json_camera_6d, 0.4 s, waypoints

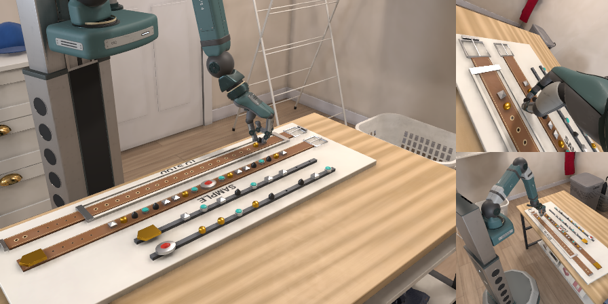R 91 -40 1343, 1 89 46, 90 19 -39, 4, tips 16 33 124, 16 59 126, 6 44 69. Base. Camera 1382, 0 -88 -47
{"arm": {"position": [0.091, -0.040, 1.343], "rotation": [0.436, -0.421, 0.795, 0.900, 0.191, -0.393], "gripper": 0.004, "thumb": [0.016, 0.033, 0.124], "index": [0.016, 0.059, 0.126], "middle": [0.006, 0.044, 0.069]}, "base": [0.000, 0.000, 0.000]}

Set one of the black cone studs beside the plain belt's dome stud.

{"arm": {"position": [0.061, -0.027, 1.366], "rotation": [0.434, -0.425, 0.794, 0.901, 0.196, -0.387], "gripper": 0.000, "thumb": [0.016, 0.037, 0.123], "index": [0.017, 0.055, 0.124], "middle": [0.006, 0.044, 0.069]}, "base": [0.000, 0.000, 0.000]}
